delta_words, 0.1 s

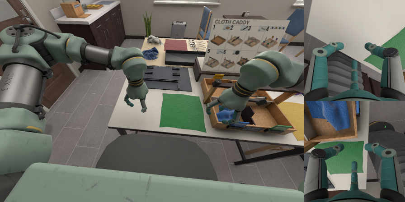R 305 407 242, 0 100 0, -67 0 -74, 59, tips 0 -38 147, 33 19 146, -33 19 147. L -64 427 309, -1 100 0, 49 0 87, 59, tips 0 38 147, 33 -19 147, -33 -19 147. Base. Head 5 52. Camera 531, 0 79 61, 100 0 0

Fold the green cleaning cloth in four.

R left 18 down 18 near 8 ccw 11 tipleft 1 open 1t500500500i500500500m500500500 L right 42 down 11 near 20 ccw 7 open 1t500500500i500500500m500500500 B500500500
